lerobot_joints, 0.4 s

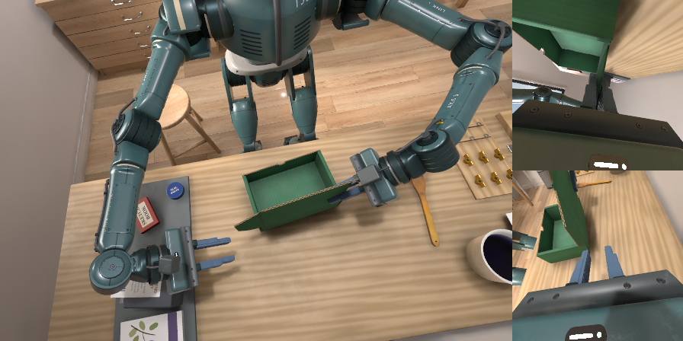R joints 78 28 -51 35 114 -100 -86, 608 -204 136, -8 83 -55, 99 10 1, 27. L joints 86 42 -86 88 -52 51 -52, 532 47 126, 8 -81 -58, 99 10 -1, 7. Torso joints 284. Base. Camera 680 -101 680, -40 -2 -91, 16 98 -9
{"right_j1.pos": 78.0, "right_j2.pos": 28.0, "right_j3.pos": -50.7, "right_j4.pos": 34.6, "right_j5.pos": 113.6, "right_j6.pos": -99.6, "right_j7.pos": -85.9, "right_grip.pos": 24, "left_j1.pos": 85.9, "left_j2.pos": 41.6, "left_j3.pos": -86.3, "left_j4.pos": 88.1, "left_j5.pos": -52.3, "left_j6.pos": 50.7, "left_j7.pos": -52.2, "left_grip.pos": 6, "t1.pos": 283.9, "forward.pos": 0.0, "left.pos": 0.0, "turn_left.pos": 0.0}

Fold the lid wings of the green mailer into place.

{"right_j1.pos": 74.9, "right_j2.pos": 27.7, "right_j3.pos": -51.5, "right_j4.pos": 44.3, "right_j5.pos": 115.4, "right_j6.pos": -95.2, "right_j7.pos": -80.8, "right_grip.pos": 24, "left_j1.pos": 85.8, "left_j2.pos": 41.5, "left_j3.pos": -86.4, "left_j4.pos": 88.1, "left_j5.pos": -52.4, "left_j6.pos": 50.6, "left_j7.pos": -52.3, "left_grip.pos": 5, "t1.pos": 285.4, "forward.pos": -0.1, "left.pos": -0.1, "turn_left.pos": 0.0}
